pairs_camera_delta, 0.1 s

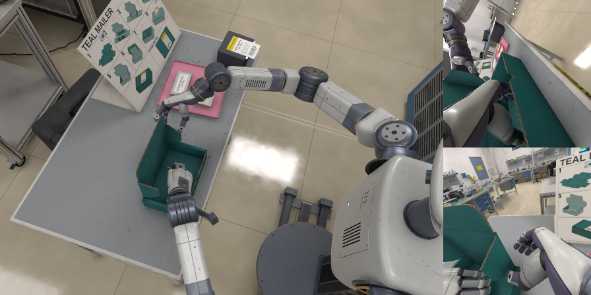R -165 -56 998, -26 94 24, -96 -28 5, 45, tips 15 15 124, 21 76 125, 4 75 125, -13 78 121, -28 74 110. L -152 125 1020, -49 24 84, -28 87 -41, 77, tips 11 0 124, 19 -92 125, 4 -92 125, -12 -93 121, -27 -91 109. Base. Camera 994, 7 -44 -89

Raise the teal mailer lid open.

R: position x=+3 y=-24 z=+1 rotation rx=+2.8 ry=+0.0 rz=+0.8 grip=-5 thumb thumb_x=+0 thumb_y=+4 thumb_z=+1 index index_x=-1 index_y=-2 index_z=+0 middle middle_x=-1 middle_y=-1 middle_z=+0 ring ring_x=+1 ring_y=-3 ring_z=+0 little little_x=+0 little_y=+2 little_z=+0 | L: position x=-4 y=+6 z=+9 rotation rx=-0.3 ry=+0.6 rz=-0.2 grip=-2 thumb thumb_x=+4 thumb_y=-3 thumb_z=+0 index index_x=+1 index_y=+0 index_z=+0 middle middle_x=+0 middle_y=+0 middle_z=+0 ring ring_x=+0 ring_y=+0 ring_z=+0 little little_x=-1 little_y=-3 little_z=-1 | base forward=+0 left=+0 turn_left=+0.0
